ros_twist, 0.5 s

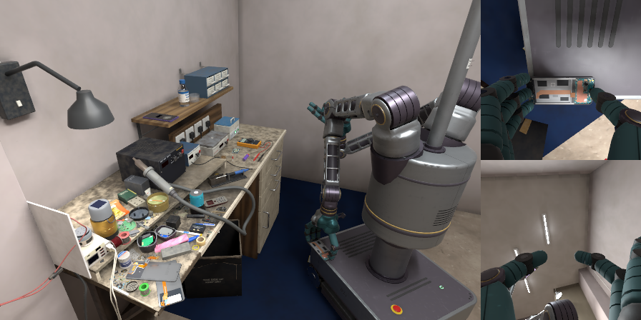R 686 -114 977, 13 16 98, 63 75 -21, 58, tips 0 -44 218, 37 159 211, 0 42 221, -37 165 206. L 238 234 316, 1 1 -100, -100 1 -1, 135, tips 0 83 232, 37 -80 235, 0 -81 234, -37 -80 235. Camera -702 1115 1503, 81 -34 -47, -39 -92 -1

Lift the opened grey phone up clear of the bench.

right_twist: {linear: {x: 0.000, y: 0.000, z: 0.000}, angular: {x: 0.00, y: 0.00, z: 0.00}}
right_gripper: {position: 0.058}
right_thumb: {thumb_x: 0.000, thumb_y: 0.000, thumb_z: 0.000}
right_index: {index_x: 0.000, index_y: 0.000, index_z: 0.000}
right_middle: {middle_x: 0.000, middle_y: 0.000, middle_z: 0.000}
right_ring: {ring_x: 0.000, ring_y: 0.000, ring_z: 0.000}
left_twist: {linear: {x: -0.069, y: -0.036, z: 0.002}, angular: {x: 0.00, y: 0.00, z: 0.00}}
left_gripper: {position: 0.120}
left_thumb: {thumb_x: 0.000, thumb_y: 0.002, thumb_z: 0.002}
left_index: {index_x: 0.000, index_y: 0.000, index_z: 0.000}
left_middle: {middle_x: 0.000, middle_y: 0.000, middle_z: 0.000}
left_ring: {ring_x: 0.000, ring_y: 0.000, ring_z: 0.000}
